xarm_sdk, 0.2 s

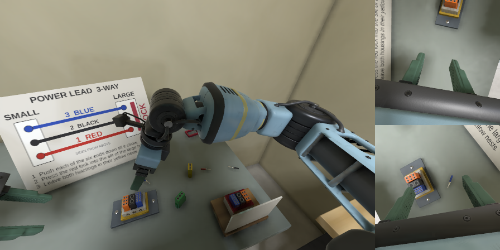R 492 30 101, 11 43 -90, 97 -25 0, 86. L 430 226 120, 20 -42 -89, -98 -5 -20, 46. Base. Camera 228 -26 424, 77 -24 -59, -30 -95 0
right.set_servo_cartesian([491.8, 29.8, 100.8, 179.8, -26.1, 75.6])
right.set_gripper_position(665)
left.set_servo_cartesian([430.1, 225.6, 119.6, -167.0, -24.6, -92.9])
left.set_gripper_position(356)
base.move(0.0, 0.0, 0.0)

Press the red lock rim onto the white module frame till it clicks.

right.set_servo_cartesian([526.9, -8.4, 99.8, 179.8, -26.1, 64.6])
left.set_servo_cartesian([430.1, 225.7, 119.6, -167.0, -24.6, -92.9])
base.move(-0.1, -0.1, 0.0)
